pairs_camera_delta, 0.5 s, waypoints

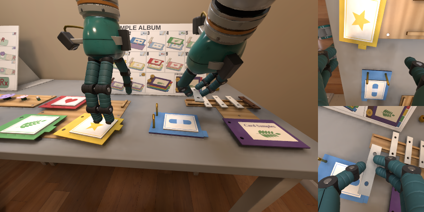R 97 -41 275, 6 40 91, 96 -28 6, 13, tips 0 -17 146, 12 12 146, -12 15 147. L -95 -16 249, 0 87 50, 11 -49 86, 116, tips 0 67 145, 12 -66 147, -12 -66 147. Base. Head -3 30. Camera 189, 0 -87 -50

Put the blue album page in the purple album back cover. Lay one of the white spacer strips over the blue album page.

R: position x=-85 y=+14 z=-13 rotation rx=-0.1 ry=-0.1 rz=+0.1 grip=-13 thumb thumb_x=+0 thumb_y=+2 thumb_z=-1 index index_x=+0 index_y=+0 index_z=+0 middle middle_x=+0 middle_y=-3 middle_z=-1 | L: position x=-122 y=+3 z=-4 rotation rx=-0.4 ry=-1.5 rz=-0.5 grip=+1 thumb thumb_x=+0 thumb_y=+0 thumb_z=+0 index index_x=+0 index_y=+0 index_z=+0 middle middle_x=+0 middle_y=+0 middle_z=+0 | base forward=+0 left=+0 turn_left=+0.0
